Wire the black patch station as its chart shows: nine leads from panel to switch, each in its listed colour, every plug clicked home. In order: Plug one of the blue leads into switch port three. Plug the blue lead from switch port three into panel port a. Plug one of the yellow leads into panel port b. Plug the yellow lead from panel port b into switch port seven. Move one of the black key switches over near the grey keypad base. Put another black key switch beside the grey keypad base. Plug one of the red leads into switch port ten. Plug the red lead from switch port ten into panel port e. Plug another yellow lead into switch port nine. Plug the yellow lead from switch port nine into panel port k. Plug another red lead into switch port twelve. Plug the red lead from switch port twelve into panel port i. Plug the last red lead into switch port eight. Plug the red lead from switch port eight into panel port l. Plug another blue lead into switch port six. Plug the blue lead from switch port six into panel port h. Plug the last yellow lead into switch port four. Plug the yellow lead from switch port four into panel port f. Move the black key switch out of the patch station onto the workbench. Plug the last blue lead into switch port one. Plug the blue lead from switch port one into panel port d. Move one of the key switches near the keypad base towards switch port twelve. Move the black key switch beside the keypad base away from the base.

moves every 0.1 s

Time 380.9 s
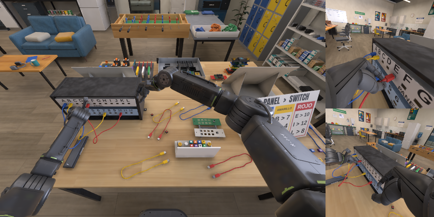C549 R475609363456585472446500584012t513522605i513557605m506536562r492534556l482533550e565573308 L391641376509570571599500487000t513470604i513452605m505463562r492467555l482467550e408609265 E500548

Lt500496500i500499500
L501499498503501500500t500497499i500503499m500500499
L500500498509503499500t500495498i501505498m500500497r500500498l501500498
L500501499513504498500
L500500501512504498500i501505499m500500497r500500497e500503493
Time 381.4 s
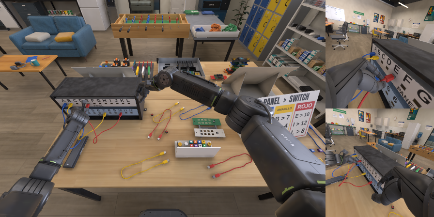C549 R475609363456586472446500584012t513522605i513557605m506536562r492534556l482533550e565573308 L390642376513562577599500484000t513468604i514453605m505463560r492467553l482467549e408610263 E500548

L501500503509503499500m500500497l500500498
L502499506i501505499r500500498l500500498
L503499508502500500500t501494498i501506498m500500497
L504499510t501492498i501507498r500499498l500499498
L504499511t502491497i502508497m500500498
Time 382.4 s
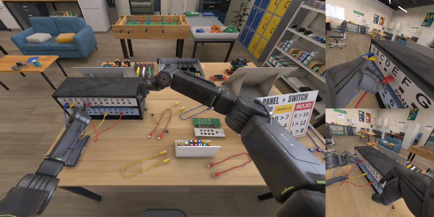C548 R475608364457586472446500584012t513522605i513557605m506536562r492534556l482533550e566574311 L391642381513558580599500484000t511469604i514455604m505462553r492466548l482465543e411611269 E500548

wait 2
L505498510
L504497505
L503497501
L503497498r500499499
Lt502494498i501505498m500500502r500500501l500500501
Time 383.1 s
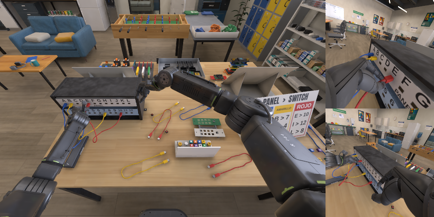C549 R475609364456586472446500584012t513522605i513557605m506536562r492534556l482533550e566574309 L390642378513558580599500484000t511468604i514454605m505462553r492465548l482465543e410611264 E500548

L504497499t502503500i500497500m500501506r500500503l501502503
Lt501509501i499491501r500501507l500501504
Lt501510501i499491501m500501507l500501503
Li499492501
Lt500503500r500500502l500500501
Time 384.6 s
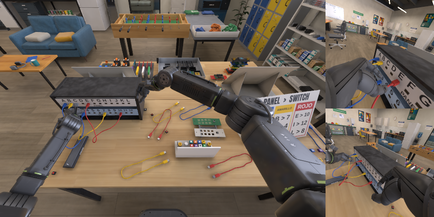C549 R475609363456585472446500584012t513522605i513557605m506536562r492534556l482533550e565573308 L389634367514557581599500483012t513478604i513443606m506463562r492466555l482468550e401609252 E500548

L507485460499509500500t500504500i500497499
L519498457498518501500i500497500e473478457
L530509453497525501500e471470454
L537514450497529501500e472465456
L543517450497531501500
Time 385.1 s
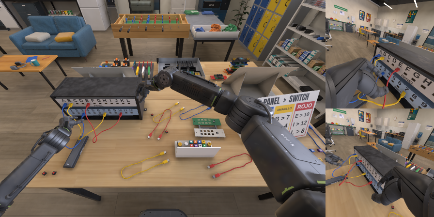C549 R475609363456585472446500584012t513522605i513557605m506536562r492534556l482533550e565574308 L397633348533560573591500459017t512481604i513440606m506463562r492466555l482468550e389599233 E500548

L547518452497530501500
L552520456497527502500
L555521461498524501500
L558523466498520501500
L560524470499518501500e509512492
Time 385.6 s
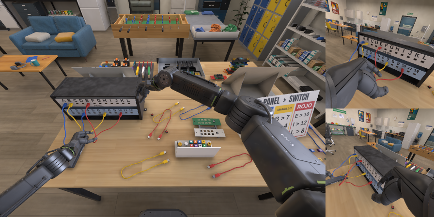C549 R475609363456585472446500584012t513522605i513557605m506536562r492534556l482533550e565574309 L420642330556564553569500427017t512482604i513440606m506463562r492466555l482468550e387593222 E500548

L562525473499516501500e513517496
L563525474499515501500e515520498
L563524476499514501500e518522499
L563524476499514501500e519523501
L564524478499514501500e521524503
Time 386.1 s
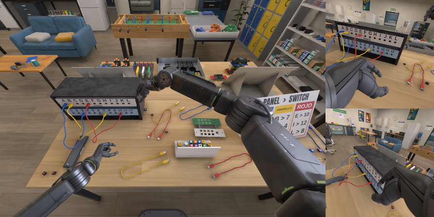C549 R475609363456586472446500584012t513522605i513557605m506536562r492534556l482533550e565574309 L447654319565565539551500414017t512482604i513440606m506463562r492466555l482468550e394602220 E500548

L564525480499513501500e524526506
L564525487500512501500e528528511
L563525494500510501500
L558523504500507501500
L552520512499504501500
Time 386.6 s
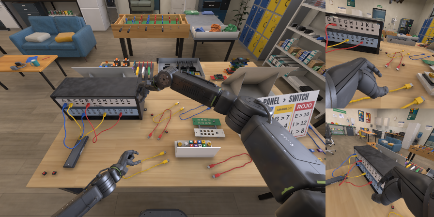C549 R474609363457586472446500584012t513522605i513557605m506536562r492534556l482533550e565574309 L474665314569567528537500407017t512482604i513440606m506463562r492466555l482468550e407615223 E500548

L544516516
L536513517500501500500
L528510514
L522507511
L513504506
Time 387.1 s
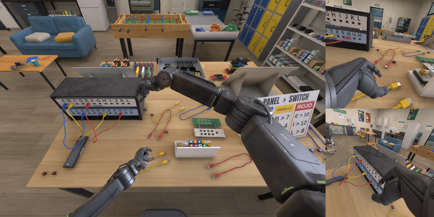C549 R474609363456585472446500584012t513522605i513557605m506536562r492534556l482533550e565574308 L489671321570567526535500406017t512482604i513440606m506463562r492466555l482468550e421623231 E500548

hold
hold
hold
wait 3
L499500499
hold
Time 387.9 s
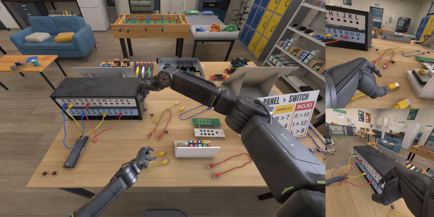C549 R474609363456585472446500584012t513522605i513557605m506536562r492534556l482533550e565574308 L490672321570567526535500406017t512482604i513440606m506463562r492466555l482468550e422624231 E500548

hold
hold
hold
L506503502
L513508504500499500500e513506508
L519513506e522508508
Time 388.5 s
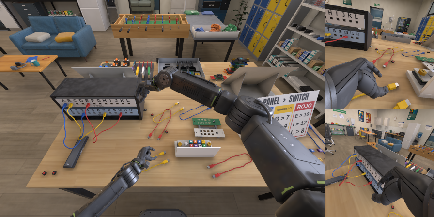C549 R474609363456586472446500584012t513522605i513557605m506536562r492534556l482533550e565574309 L492673322570567527535500407017t512482604i513440606m506463562r492466555l482468550e424625232 E500548

L521516507500498500500e527509507
L519517506
L515516505
L509515502
L504512501
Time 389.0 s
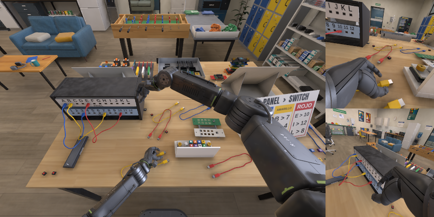C549 R474609363456585472446500584012t513522605i513557605m506536562r492534556l482533550e565574308 L499680325569567528537500407017t512482604i513440606m506463562r492466555l482468550e434628234 E500548

hold
L501503499
hold
Lt500497500i500504500
Lt500494500i500506500
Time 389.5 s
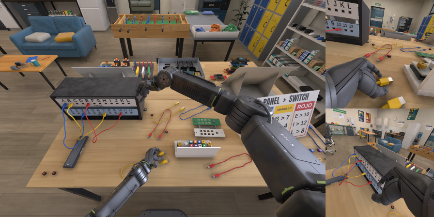C549 R474609363456585472446500584012t513522605i513557605m506536562r492534556l482533550e565574308 L500682325569567528537500407017t512481604i513441606m506463562r492466555l482468550e436628234 E500548

Li500506500
Lt500495500i500506500
Lt500496500i500506500
Lt500496500i501506500
Lt500496500i501507500
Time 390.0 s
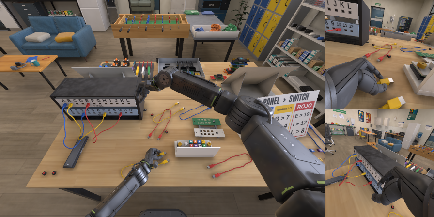C549 R474609363456585472446500584012t513522605i513557605m506536562r492534556l482533550e565574308 L500682325569567528537500407005t513474605i513449606m506463562r492466555l482468550e436628234 E500548

Lt500498500i500504499
Lt500494498i501508497m500500499r500500499l500499499
Lt501489496i502511495m500500497r500500497l500500498
Lt501487495i502512495
Lt501486496i502512496m500500497l501500498
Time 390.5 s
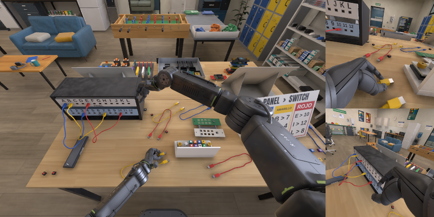C549 R474609363456585472446500584012t513522605i513557605m506536562r492534556l482533550e565574308 L500682325569567528537500407003t513473604i513452605m506463560r492466553l482467548e436628234 E500548

Lm500500497r500500498l501500498
Lr500500498
Lt502488496i502513495m500500497r500500498l500500498
hold
Lm500500498r500500498l500500498
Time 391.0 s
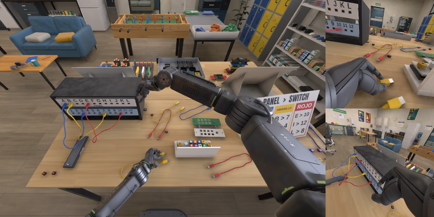C549 R474609363456585472446500584012t513522605i513557605m506536562r492534556l482533550e565574308 L500682325569567528537500407003t513473604i513452606m506463555r492466550l482467545e436628234 E500548

Lm500500498r500500498l500499498
R501501497t500497500i500503500 L500499499
R507508490500502500500t500496500i500504500e512501498 L499496499
R513516480500505500500t500497500i500503500 L499493499m500499499r500499499l500499499
R520524471500507500500 L499488499
R524529464500509500500 L499483498
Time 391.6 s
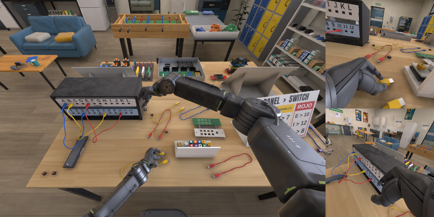C549 R478614358455586474450500587017t513519605i513560605m506536562r492534556l482533550e572575307 L499680325569567528537500407004t513473604i513452606m506462553r492465548l482466543e435628234 E500548

R529535458500510500500 L498476498
R531539453499512501500 L496471500500499500500r499499499l500499500
R533542451499513501500 L486474507500497500500
R534544449499513501500 L473480515500495500500
R535544449500513500500 L461484523500493500500e477492513
